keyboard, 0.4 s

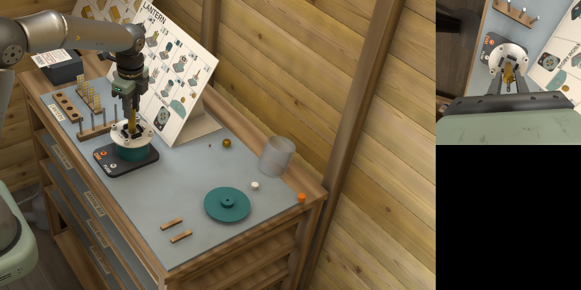R -160 926 1168, 0 100 0, 43 0 90, 28. Camera 1100, 5 66 75, 100 -8 0

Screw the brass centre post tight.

> d1 q47 x14
